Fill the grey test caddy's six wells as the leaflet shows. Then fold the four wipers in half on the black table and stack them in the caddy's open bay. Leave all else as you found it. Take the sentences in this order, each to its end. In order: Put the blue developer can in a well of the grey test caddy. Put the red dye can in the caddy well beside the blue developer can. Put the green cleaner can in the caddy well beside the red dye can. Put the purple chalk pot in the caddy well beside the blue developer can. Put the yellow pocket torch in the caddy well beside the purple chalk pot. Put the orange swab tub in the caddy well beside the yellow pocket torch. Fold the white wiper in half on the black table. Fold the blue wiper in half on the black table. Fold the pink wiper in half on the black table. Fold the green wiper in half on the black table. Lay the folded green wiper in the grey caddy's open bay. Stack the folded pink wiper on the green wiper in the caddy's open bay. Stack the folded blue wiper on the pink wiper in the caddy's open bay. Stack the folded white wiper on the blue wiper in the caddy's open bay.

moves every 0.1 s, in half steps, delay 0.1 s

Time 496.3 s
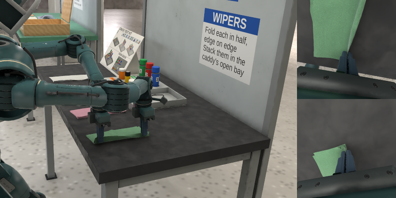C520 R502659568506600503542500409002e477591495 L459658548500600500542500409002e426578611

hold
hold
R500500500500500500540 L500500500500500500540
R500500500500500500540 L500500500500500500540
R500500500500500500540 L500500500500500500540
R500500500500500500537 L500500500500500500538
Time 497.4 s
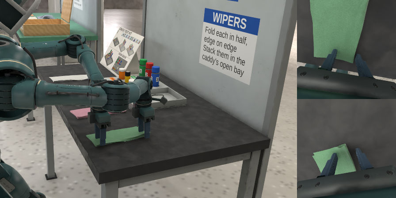C520 R502659567507600503542500409050e477591495 L459658548500600500542500409050e426579611

hold
R500492500 L500492500
R500482500 L500482500
R499468503 L498470501
R498462505 L498462505e495474504
R492460516 L493460516e489468515
R487462527 L487462527
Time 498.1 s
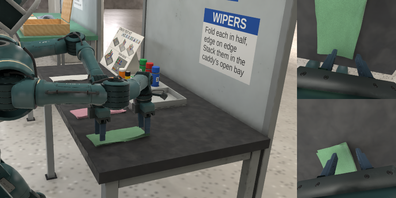C520 R502652568507600503541500409050e477587496 L459651549500600500542500409050e425573613

R485466532 L485466532
R485470532 L485470532
R486480525 L487480527
R492486516 L492488518
R497494508 L497494508
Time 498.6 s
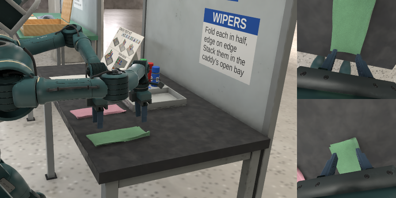C520 R498644576507600503541500409050e476584502 L455644556500600500542500409050e421569621

R499498503
hold
hold
R502504495501498497492 L503504497501500497492
R505508491502498495500 L507508491504500494500
